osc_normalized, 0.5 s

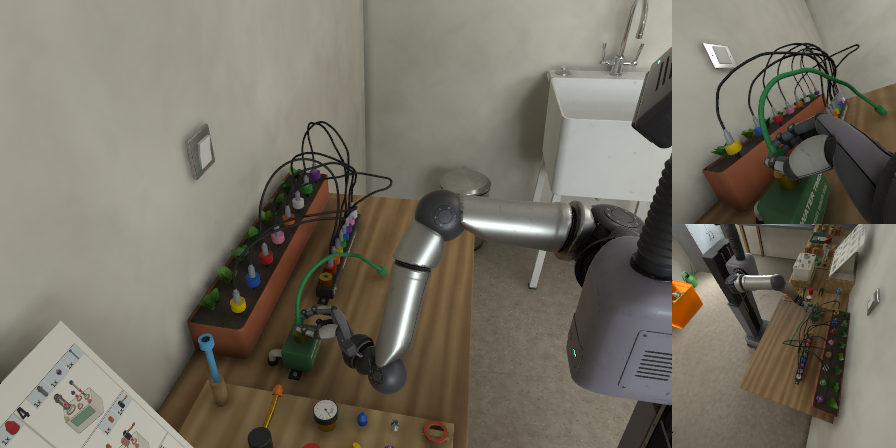R 596 -56 94, 99 5 -14, 8 -97 22, 11, tips 16 26 105, 21 49 106, 5 50 106, -8 36 46. Base. Camera 327 625 808, 22 -80 -56, -97 -23 -5

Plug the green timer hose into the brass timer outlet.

[0.002, 0.002, -0.032, 0.000, 0.000, 0.000, 1.00, 0.000, 0.000, 0.000, 0.000, 0.000, 0.000, 0.000, 0.000, 0.000, 0.000, 0.000, 0.000, 0.000, 0.000, 0.000]
